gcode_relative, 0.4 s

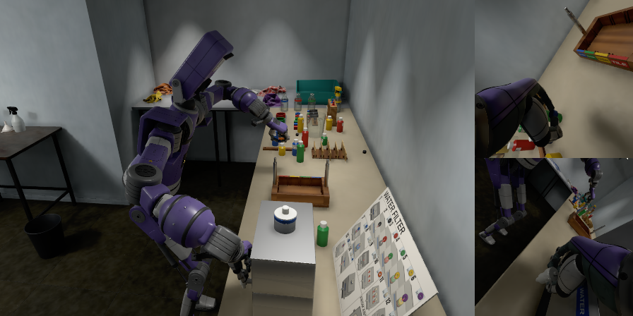R 380 -526 97, 21 0 -98, 0 100 0, 22, tips 12 27 124, 26 65 125, 3 63 124, -10 43 56. L 441 334 152, 5 31 -95, -99 17 0, 5, tips 18 -32 106, 18 -61 108, 6 -44 68, -10 -41 60. Base. Camera 518 -1245 818, -17 89 -43, 98 17 -4

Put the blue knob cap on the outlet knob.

T1 G91 G1 X0.0 Y-0.9 Z8.6 A0.0 B0.0 C0.0 S33.1
T1 M100 (thumb) 0.7 -8.1 0.4
T1 M100 (index) -0.6 8.2 0.1
T1 M100 (middle) 0.5 9.0 0.4
T1 M100 (ring) 0.5 -0.6 4.7
T2 G91 G1 X0.0 Y0.0 Z0.0 A0.0 B0.0 C0.0 S3.2
